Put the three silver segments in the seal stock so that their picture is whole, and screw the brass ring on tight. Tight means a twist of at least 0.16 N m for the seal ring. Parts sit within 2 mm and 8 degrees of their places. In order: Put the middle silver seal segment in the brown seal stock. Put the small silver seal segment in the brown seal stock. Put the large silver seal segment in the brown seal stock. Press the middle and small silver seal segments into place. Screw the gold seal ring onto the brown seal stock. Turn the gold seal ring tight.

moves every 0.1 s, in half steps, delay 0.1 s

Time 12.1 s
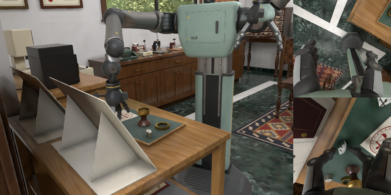C517 R462601494501600499521500598027t500476645i523601631m500522646r477603629e462495561 L603528482500600500411500546126t500576645i523426647m500426647r477426647e672444513

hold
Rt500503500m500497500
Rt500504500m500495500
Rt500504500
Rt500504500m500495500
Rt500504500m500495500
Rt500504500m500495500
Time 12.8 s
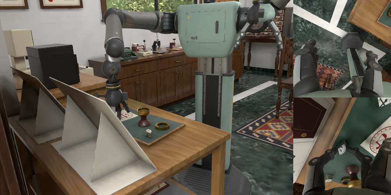C517 R462601494501600499521500598017t500481645i523601631m500516647r477603629e462495561 L603528482500600500411500546126t500576645i523426647m500426647r477426647e672444513

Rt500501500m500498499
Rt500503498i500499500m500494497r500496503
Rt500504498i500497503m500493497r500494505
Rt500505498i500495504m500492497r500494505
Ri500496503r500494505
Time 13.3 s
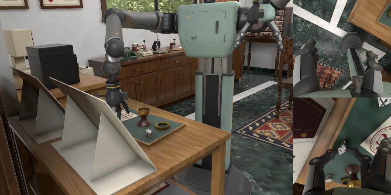C517 R462601494501600499521500598015t500482644i523597634m500515646r477598633e462495561 L603528482500600500411500546126t500576645i523426647m500426647r477426647e672444513

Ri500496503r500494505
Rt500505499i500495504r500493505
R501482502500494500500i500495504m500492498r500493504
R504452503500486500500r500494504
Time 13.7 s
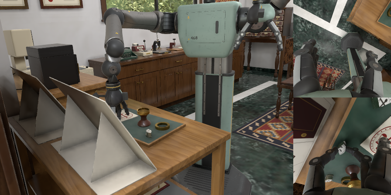C517 R462601494501600500520500598015t500482644i523593637m500515646r477592638e462495561 L603528482500600500411500546126t500576645i523426647m500426647r477426647e672444513

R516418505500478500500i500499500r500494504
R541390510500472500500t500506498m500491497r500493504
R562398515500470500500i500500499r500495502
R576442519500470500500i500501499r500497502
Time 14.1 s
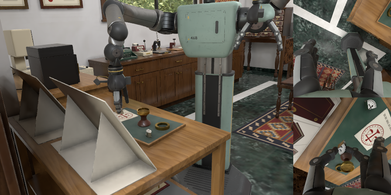C517 R470581495501600499500501600015t500482645i523587641m500515647r477583643e462482565 L603528483500600500411500546126t500576645i523426647m500426647r477426647e672444513

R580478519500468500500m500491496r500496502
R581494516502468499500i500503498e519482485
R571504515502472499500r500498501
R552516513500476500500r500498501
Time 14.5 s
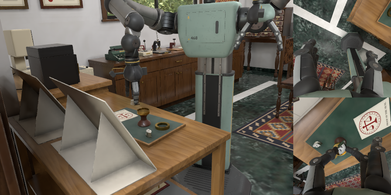C517 R485578498501600500479500598015t500482645i523585643m500514646r477579645e464479565 L603528482500600500411500546126t500576645i523426647m500426647r477426647e672444513

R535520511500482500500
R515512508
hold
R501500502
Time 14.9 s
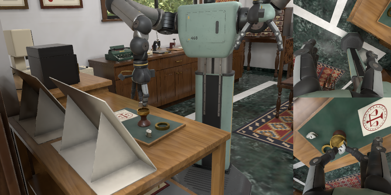C517 R491582499500600500469500595015t500482645i523586642m500514646r477578645e466479562 L603528482500600500411500546126t500576645i523426647m500426647r477426647e672444513

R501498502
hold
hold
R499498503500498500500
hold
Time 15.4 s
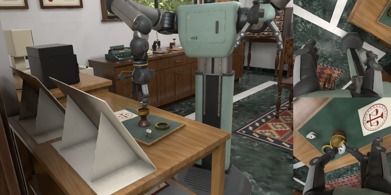C517 R491582499500600500469500595015t500482645i523586642m500514646r477578645e466479562 L603528482500600500411500546126t500576645i523426647m500426647r477426647e672444513

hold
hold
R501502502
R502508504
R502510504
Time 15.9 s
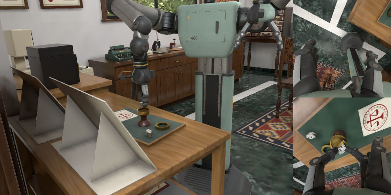C517 R491582499500600500469500595015t500482645i523586642m500514646r477578645e466479562 L603528482500600500411500546126t500576645i523426647m500426647r477426647e672444513

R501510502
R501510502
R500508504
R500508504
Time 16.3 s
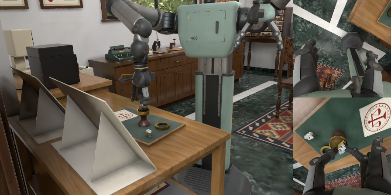C517 R491585499500600500469500595015t500482645i523586642m500514646r477578645e466481561 L603528482500600500411500546126t500576645i523426647m500426647r477426647e672444513

R500506504
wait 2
Rt500505498i500502499m500494498
R499502503t500501500i500501500m500498500
Rt500499500m500501500
hold
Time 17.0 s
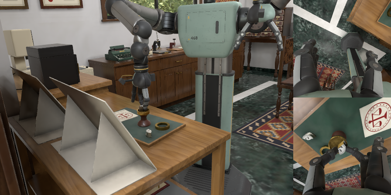C517 R491586500500600500469500595016t500481645i523586642m500515646r477578645e465482561 L603528482500600500411500546126t500576645i523426647m500426647r477426647e672444513

Rt500499500m500501500
R499496503t500499500i500501500m500502500
R499476503t500496500i500502499m500505501r500502499
R497456504500498500500t500495499m500506500
R479464511500482500500t500496500i500504497r500506497
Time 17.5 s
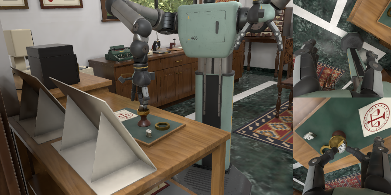C517 R491582500500600500468500595023t500478645i523587642m500519646r477579645e465479563 L603528482500600500411500546126t500576645i523426647m500426647r477426647e672444513

R452484521500462500500t500499500i500509494r500514492
R418494529500448500500i500511492r500514492
R395498537500440500500i500510493r500513491e462506552
R386498542499436498500i500507494r500509493e459514555
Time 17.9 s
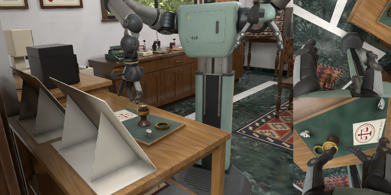C517 R478579504500600500441500581027t500476645i523595636m500522646r477593637e462477568 L603528482500600500411500546126t500576645i523426647m500426647r477426647e672444513

R387504544502436499500i500505496r500507494e464520551
R388526541500434500500r500509493e468530542
R393556541500436500500e471544531
R411570533500444500500i500504496r500504496e479548516
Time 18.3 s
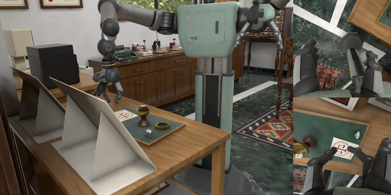C517 R451586515501600501408501539027t500477645i523600632m500522646r477601631e452484582 L603528483500600500411500546126t500576645i523426647m500426647r477426647e672444513

R440568523500454500500i500503497e485552506
R469542514499472503500e493534499
R491514505i500504496e498516496
R503498501
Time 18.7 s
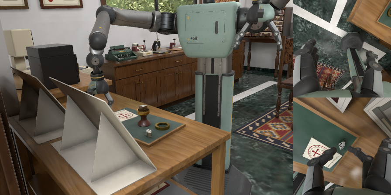C517 R442596518500600501402500518027t500477645i523600632m500522646r477602629e450491583 L603528482500600500411500546126t500576645i523426647m500426647r477426647e672444513

R504498503500500500500
hold
hold
hold
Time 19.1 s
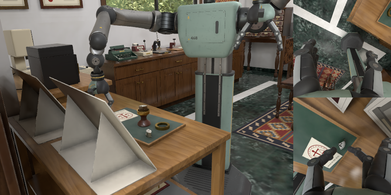C517 R442596518500600501402500518027t500477645i523600631m500522646r477603629e450491584 L603528483500600500411500546126t500576645i523426647m500426647r477426647e672444513

hold
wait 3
R502498499
hold
hold
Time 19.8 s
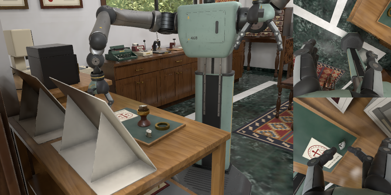C517 R442596517500600501402500518027t500477645i523600631m500522646r477603629e450491583 L603528483500600500411500546126t500576645i523426647m500426647r477426647e672444513

hold
R501510502
R501522502498500501500
R501524502
R501520502
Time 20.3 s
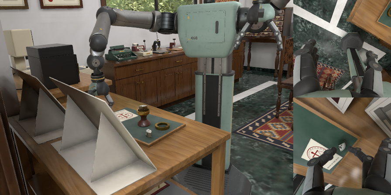C517 R442598517500600500402500518027t500477645i523600631m500522646r477603629e450492583 L603528483500600500411500546126t500576645i523426647m500426647r477426647e672444513

R503512501
R503506501
hold
hold
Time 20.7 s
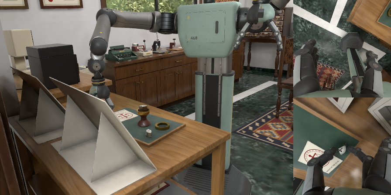C517 R442602517500600500402500518027t500477645i523600631m500522646r477603629e450494582 L603528482500600500411500546126t500576645i523426647m500426647r477426647e672444513

hold
Rt500503500i500503498m500498500
Rt500505500m500496500
hold
Rt500505500m500496500
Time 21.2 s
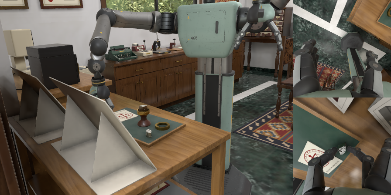C517 R442602517500600500402500518021t500480645i523602630m500519646r477603629e450494582 L603528482500600500411500546126t500576645i523426647m500426647r477426647e672444513

Rt500505500m500496500
Rt500505500m500496500
Rt500501500m500499500
Rt500503498i500498502m500495498r500498502
Rt500505498i500494505m500492497r500495504
Rr500494505
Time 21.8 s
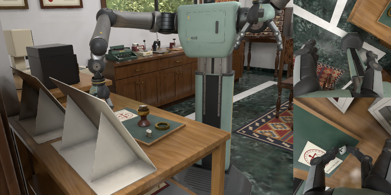C517 R442602517500600500402500518016t500483645i523602630m500517646r477602630e450494582 L603528482500600500411500546126t500576645i523426647m500426647r477426647e672444513

Rt500506498i500494505m500491497r500494505
Ri500494505r500494505
Ri500494505r500493505
Ri500493505r500493505
